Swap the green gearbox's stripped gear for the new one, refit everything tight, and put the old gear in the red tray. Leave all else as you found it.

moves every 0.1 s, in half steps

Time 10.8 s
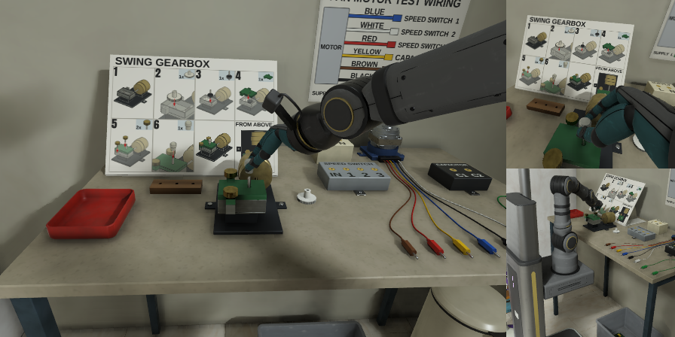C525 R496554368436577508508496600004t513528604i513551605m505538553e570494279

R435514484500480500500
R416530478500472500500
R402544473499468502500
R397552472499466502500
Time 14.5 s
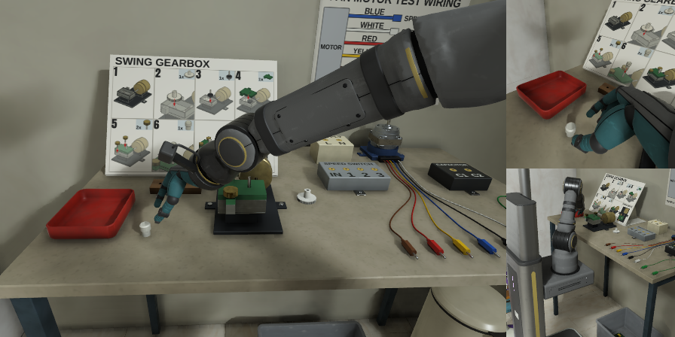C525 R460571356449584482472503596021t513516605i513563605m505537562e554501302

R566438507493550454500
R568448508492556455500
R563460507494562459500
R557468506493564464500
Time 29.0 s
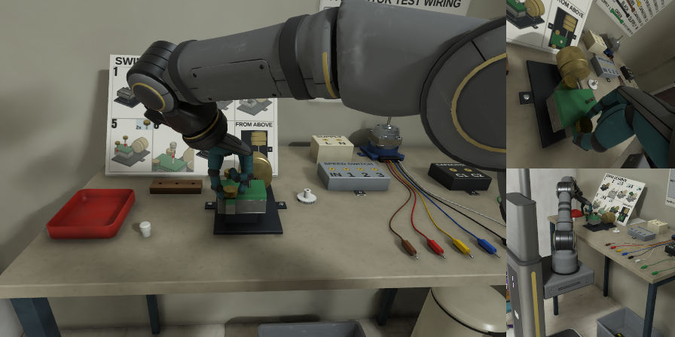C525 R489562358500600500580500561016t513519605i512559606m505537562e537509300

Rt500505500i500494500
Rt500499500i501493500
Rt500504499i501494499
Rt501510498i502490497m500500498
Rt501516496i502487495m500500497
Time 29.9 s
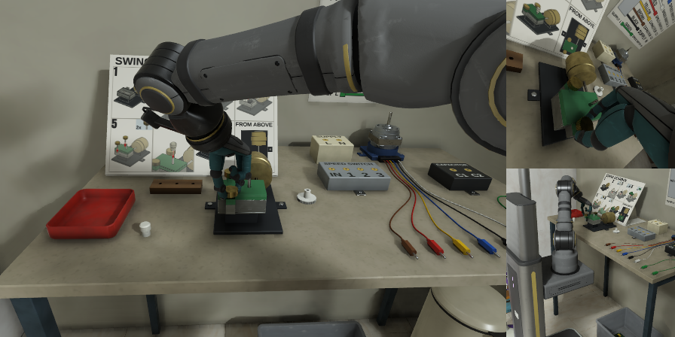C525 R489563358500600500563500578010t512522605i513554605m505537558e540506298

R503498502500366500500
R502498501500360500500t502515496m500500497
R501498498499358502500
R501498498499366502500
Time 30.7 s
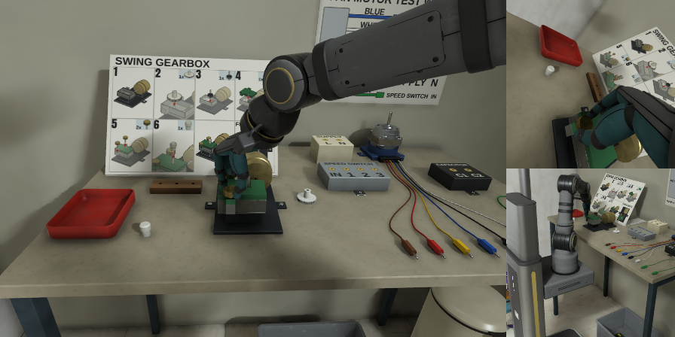C525 R489563358501600500430501572010t514524604i512555606m506537553e564495289

R502498501499402502500
R502498501499392502500
R502498501499378502500
R502498501498364503500
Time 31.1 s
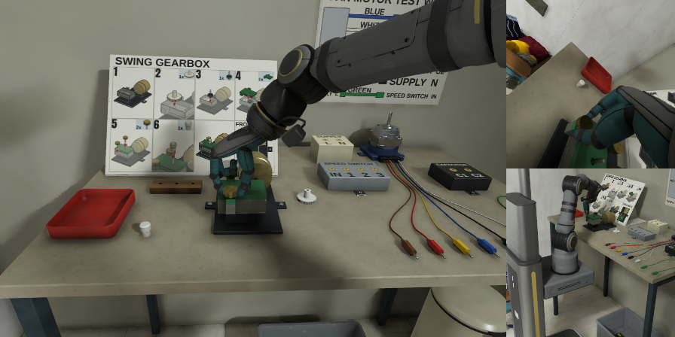C525 R489562358502600501401501515010t514524604i512555606m506537553e562497297

R502498501496358502500
R503498500496356502500t499513496m500501499
R503498499497358501500
R504498501497388501500
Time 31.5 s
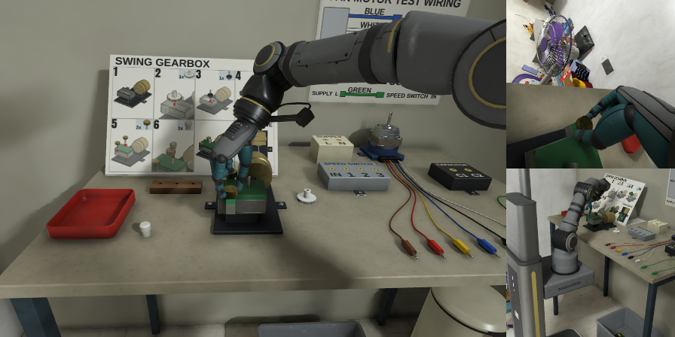C525 R488562358500600501432501426010t514524604i512555606m506538552e554508316

R504498501497436501500
R504498501
hold
hold
R504498501500504500500
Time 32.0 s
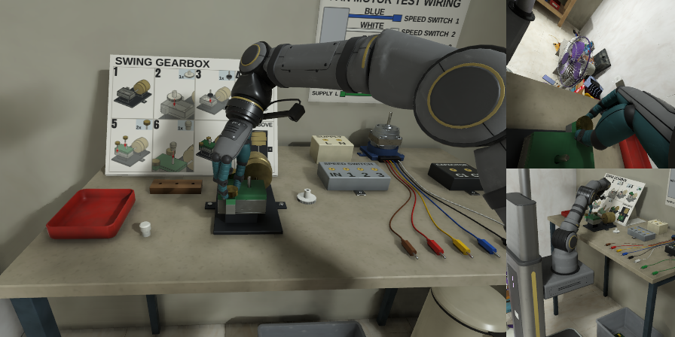C525 R488562358500600500447500415010t513524604i512555606m506538552e550515322

R503498502500516500500t500506498i501492498
R502498501500538500500t500499500i500501500
R502498501498574499500
R502498501498608499500t500498500i500501500
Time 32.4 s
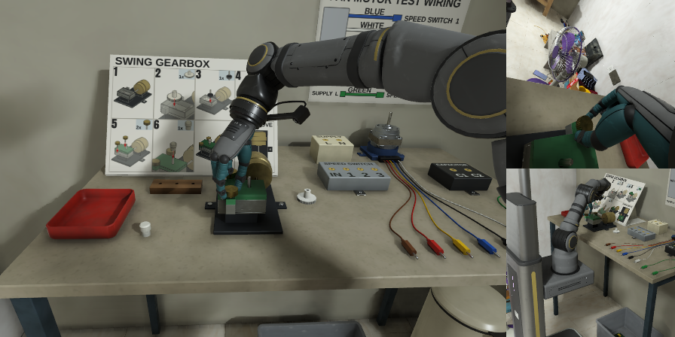C525 R488562358500600500431500428013t512522604i512557606m506538552e553510318

R502498501500628500500t501498500i500502500
R504498501500636500500t501497500i500503500
R504498501500638500500t500496500i500504500m500499504
R504498501500636500500t500498500i500502499m500499505
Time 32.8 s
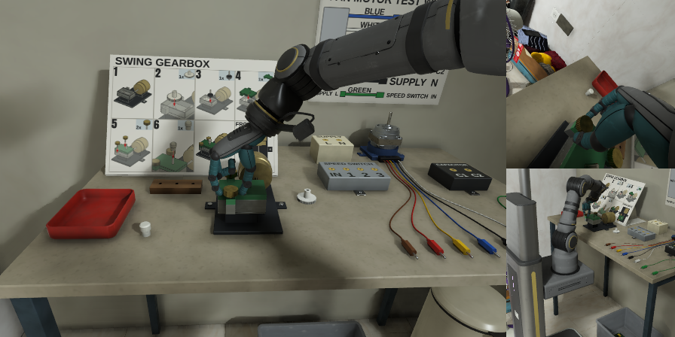C525 R489563358501600500400501500017t513519604i512559606m506538553e561499301

R503498499502624501500
R502498501502610501500m500500505
R500498500502600501500m500500505
R500498500502598501500
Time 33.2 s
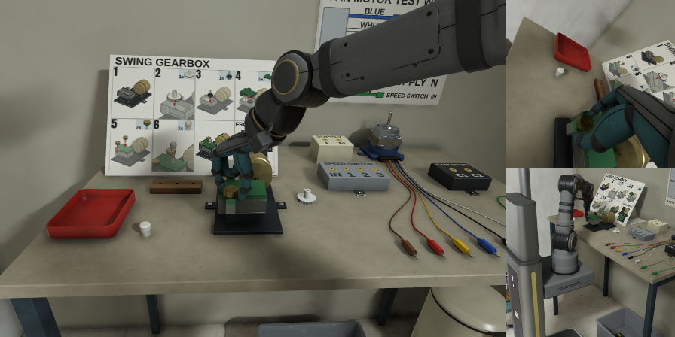C525 R489563358501600499424502565018t513518604i512560605m506537560e564496290

R499496502503598502500
R501496503503604502500m500500501
R499496504503616499500
R499496504503630499500
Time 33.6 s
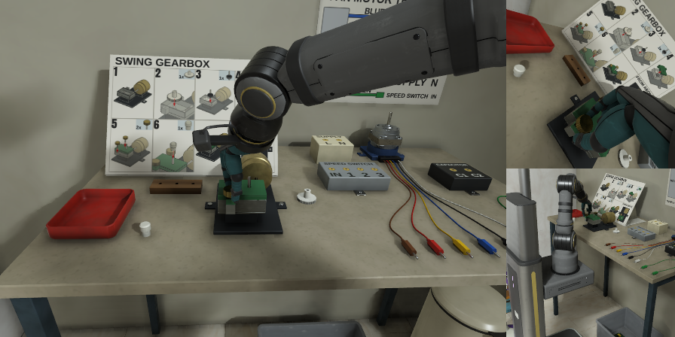C525 R489563358500600498477502597018t513518604i512560605m506537562e560496290

R501498503503636499500e409534529
R502498501503638499500
R502498501502638497500
R501500498502616497500
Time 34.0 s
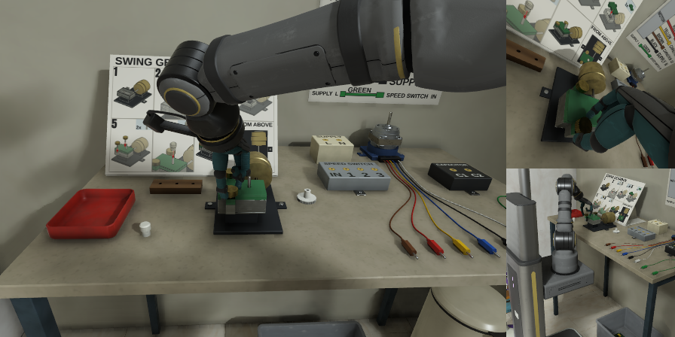C525 R489562358499600499557501582018t513518604i512560605m506537562e544503296

R501502498501572498500
hold
hold
hold
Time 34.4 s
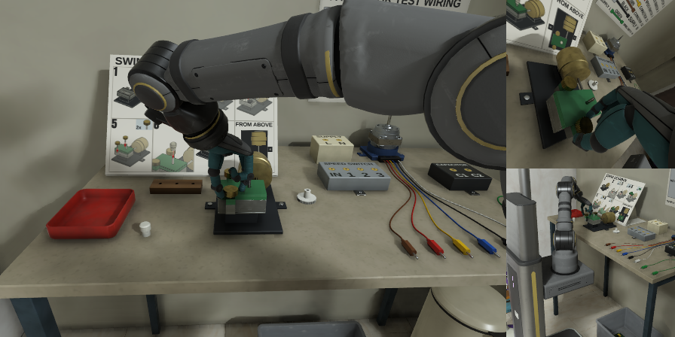C525 R489562358499600500579500561018t513518604i512560605m506537562e537509299

hold
Rt500505500i500496500
hold
Rt500505500i500496500
Rt500499500i500496500
Rt500499500i500496500
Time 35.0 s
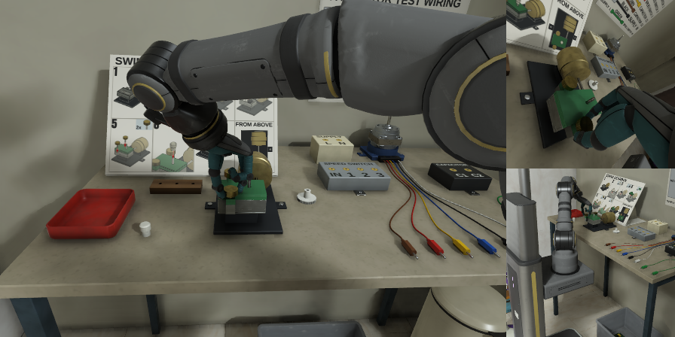C525 R489562358500600500579500561014t513520605i512556605m506537562e537509299

Ri500498500
Rt500507499i501497499
Rt501513497i502492498m500500498
Rt501517496i502488497m500500497
Rt501515496
R503498502500480500500i501488496m500500497
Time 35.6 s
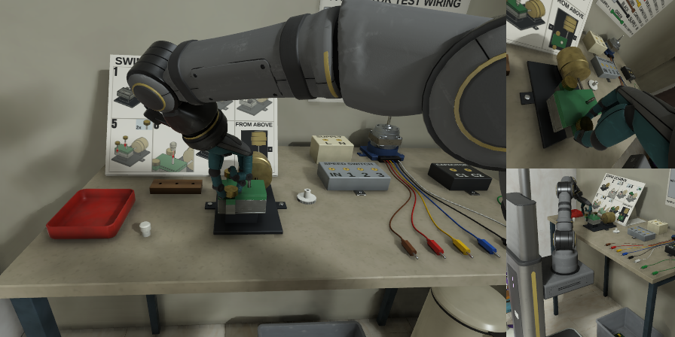C525 R489562358500600500579500561011t513522605i513554605m506537559e537509299

R503498502500434500500t501510497i501492497
R503498502500390500500t501509498i501493498m500500497
R503498502500366500500t500508498i501495499
R502498501500358500500t499510498i501494499m500500497
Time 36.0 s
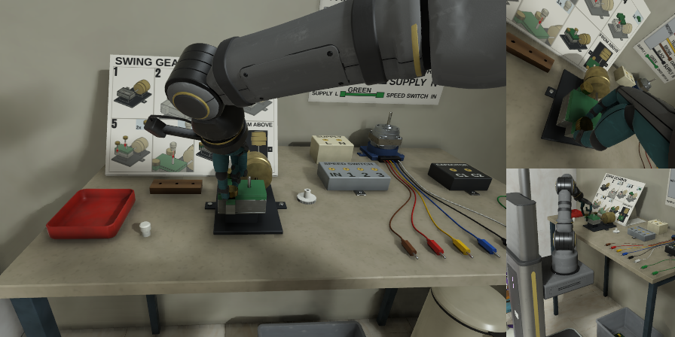C525 R489562358500600499526500597011t514522605i513554605m506537556e549501294

R503498499500358500500t499511497i501493498
R503498499500364500500t499512497i501491497m500500498
R503498499501378503500t499513497i502489497m500501498
R503498502501392503500i502486496
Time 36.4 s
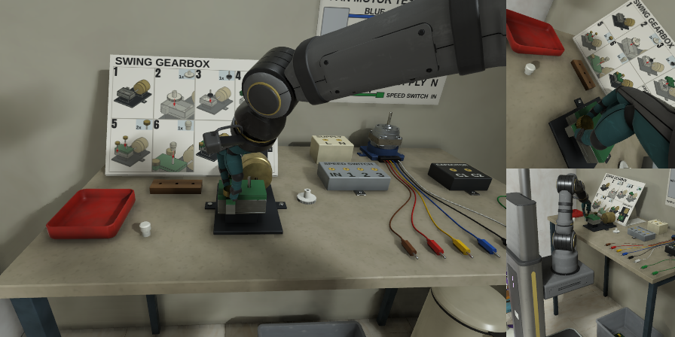C525 R489563358501600499456501590010t515524604i512556605m506537554e562496289

R503498502501400503500
R502498504501402503500
R501498503501402503500t498511497
R501498503501392503500
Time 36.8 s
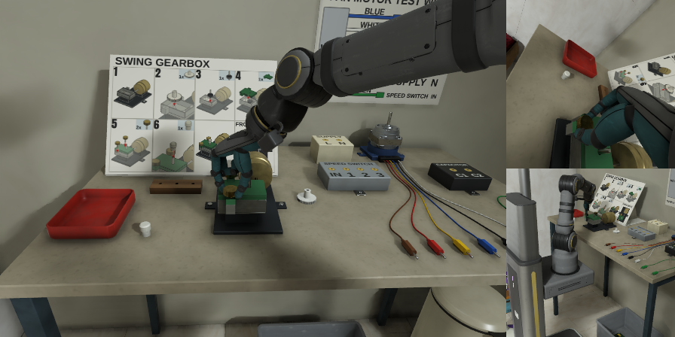C525 R489562358501600500409501541010t514525604i512556605m506538553e564496292

R501498503499378502500
R501498503498364503500
R501498503498358503500
R502498501498356503500
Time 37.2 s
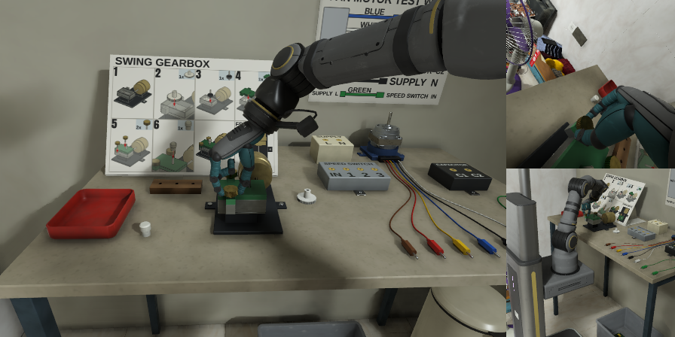C525 R488562358501600501408501462010t514524605i512555605m506538553e559501306

R502498501499356502500
R503498502497388501500
R503498502497436501500
hold
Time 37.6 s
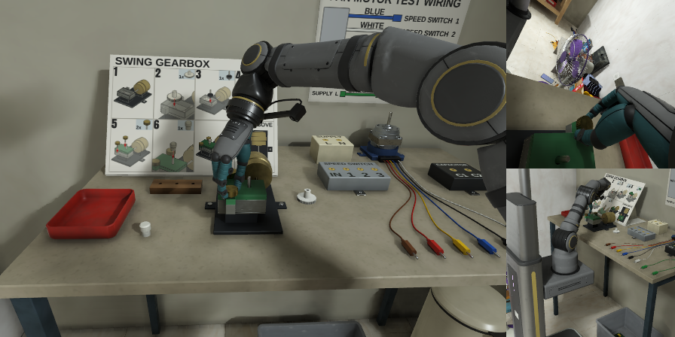C525 R488562358500600500444500417010t514524605i512555605m506538553e550514321

hold
R502498501500498500500
hold
hold
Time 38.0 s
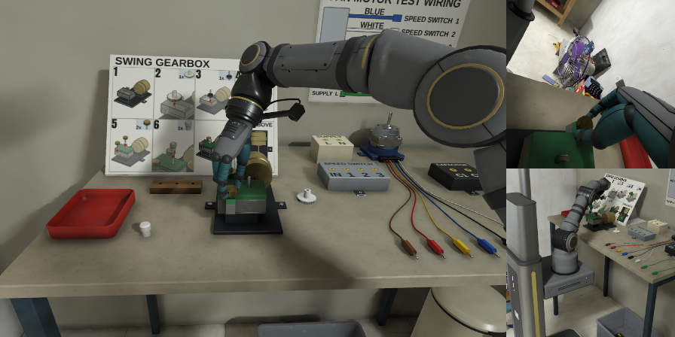C525 R488562358500600500447500415010t514524605i512555605m506538553e550515322

R502498501500510500500t499506498i501494498
R502498501500526500500t500499500i500501500
R502498501500558500500
R502498501500594500500t500498500i500501500
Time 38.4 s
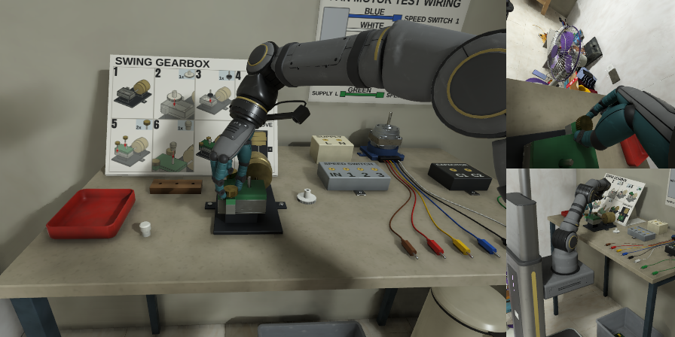C525 R488562358500600500429500429013t513522605i512557605m506538553e552512319

R503498499500620500500t500498500i500502500
R503498499499632502500t500497500i500503500
R504498501500636500500
R504498501500638500500t500498500m500499502
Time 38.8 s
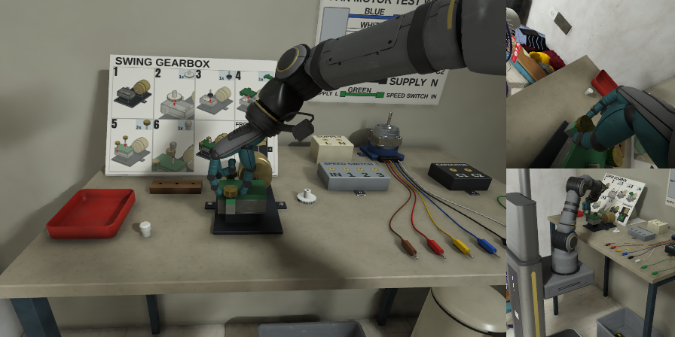C525 R489562358501600499400501502017t513519605i512560605m506538553e561500303

R504498501502628501500m500499504
R502498501502616501500m500500505
R500498500502604501500m499500505
R498498499502598501500m499500505
